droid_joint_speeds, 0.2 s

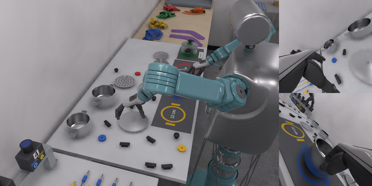R joints 90 96 -125 132 21 -9 45, 352 -295 940, 24 17 -96, 77 56 29, 0, tips 16 39 124, 20 51 126, 4 53 124. L joints -42 134 28 130 54 -63 120, 443 297 1025, 1 0 -100, -87 -50 0, 96, tips 15 12 123, 21 -106 124, 4 -106 125. Torso joints 360. Base. Camera -31 1001 1796, 42 -68 -60, -86 -52 0

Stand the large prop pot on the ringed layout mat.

[-0.80, -0.15, 0.69, -0.26, 0.72, 0.38, -0.78, 1.00, 0.000, 0.000, 0.000, 0.000, 0.000, 0.000, 0.000, 0.000, 0.000, 0.00, 0.00, 0.00, 0.00, 0.00, 0.00, 0.00, 0.00, 0.000, 0.000, 0.000, 0.000, 0.000, 0.000, 0.000, 0.000, 0.000, 0.000, 0.000, 0.000, 0.00]
